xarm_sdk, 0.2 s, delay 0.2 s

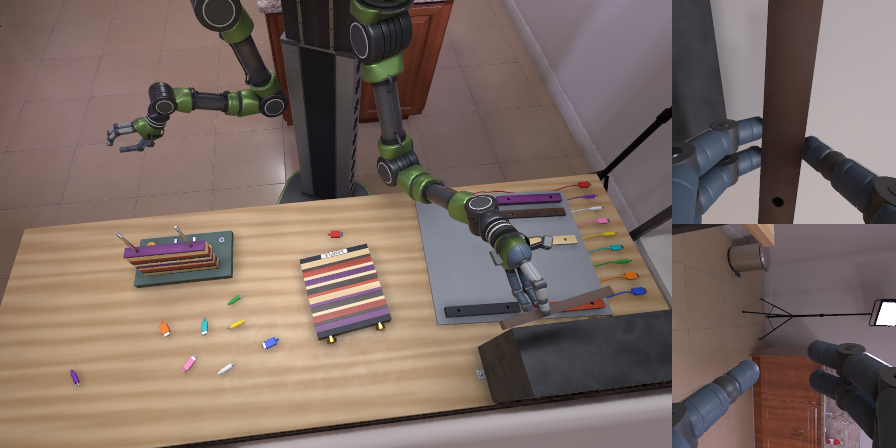R 360 -551 968, 62 -74 -26, 17 -20 97, 34, tips 0 -26 146, 12 25 146, -12 25 146. L 586 696 1209, 80 58 -14, 24 -9 97, 22, tips 0 19 144, 12 -20 146, -12 -20 146. Base. Camera 899 387 1923, -45 -15 -88, -32 95 0
right.set_servo_cartesian([359.6, -550.7, 968.3, 105.0, 0.2, 40.2])
right.set_gripper_position(231)
right.move_thumb(0.0, -26.5, 145.8)
right.move_index(11.5, 24.9, 146.5)
right.move_middle(-11.5, 24.9, 146.5)
left.set_servo_cartesian([586.0, 695.8, 1208.8, 98.4, -12.3, 124.4])
left.set_gripper_position(149)
left.move_thumb(0.0, 18.8, 144.3)
left.move_index(11.5, -20.4, 146.4)
left.move_middle(-11.5, -20.2, 146.2)
base.move(0.0, 0.0, 0.0)

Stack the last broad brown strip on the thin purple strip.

right.set_servo_cartesian([359.4, -551.1, 968.1, 105.0, 0.1, 40.2])
right.set_gripper_position(229)
right.move_thumb(0.0, -26.1, 144.9)
right.move_index(11.5, 24.3, 146.4)
right.move_middle(-11.5, 24.3, 146.4)
left.set_servo_cartesian([664.4, 574.7, 1244.7, 92.2, -13.0, 141.6])
left.set_gripper_position(48)
left.move_thumb(0.0, -0.4, 135.8)
left.move_index(11.5, -3.5, 140.4)
left.move_middle(-11.5, -4.4, 140.3)
